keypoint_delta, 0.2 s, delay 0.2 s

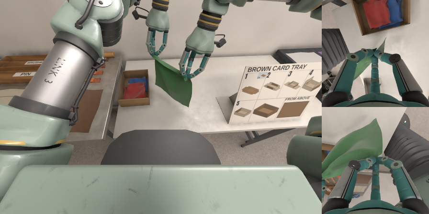R 104 281 335, -18 97 -16, -15 -19 -97, 1, tips 0 -7 147, 7 6 147, -8 6 147. L -32 279 487, -19 97 -16, -36 8 93, 4, tips 0 5 147, 10 -8 147, -9 -7 147. Base. Head 0 57. Camera 1351, 0 84 54, 100 0 0

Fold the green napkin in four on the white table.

R461495449492500513477497509t500514492i484488488m518488488 L509496479492499515479497503t500485492i483512489m518513487 B500500500
